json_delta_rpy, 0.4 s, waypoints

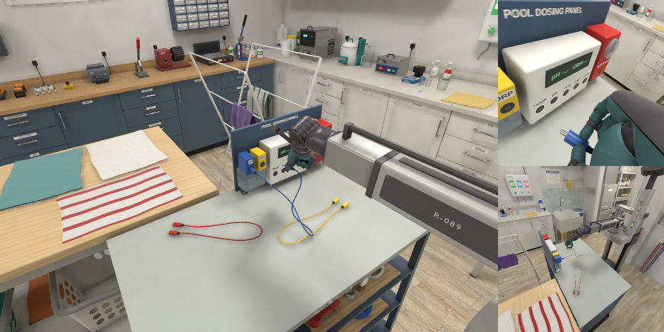R 747 27 169, 27 27 -93, 38 -91 -15, 0, tips 18 37 105, 19 58 103, 7 33 70, -8 29 64, -17 31 56. Base. Camera 87 557 708, 74 -41 -53, -51 -86 -4

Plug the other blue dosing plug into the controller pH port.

{"arm": {"position": {"x": 46.2, "y": -62.3, "z": -54.0}, "rotation": {"roll": 1.0, "pitch": 0.6, "yaw": -16.5}, "thumb": {"thumb_x": 2.2, "thumb_y": 21.3, "thumb_z": -19.1}, "index": {"index_x": 4.0, "index_y": -18.5, "index_z": -13.5}, "middle": {"middle_x": 0.0, "middle_y": 0.3, "middle_z": -0.4}, "ring": {"ring_x": 0.1, "ring_y": -0.3, "ring_z": -1.4}, "little": {"little_x": 0.4, "little_y": 0.0, "little_z": 0.4}}, "base": {"forward": 0.1, "left": -0.1, "turn_left": 0.0}}
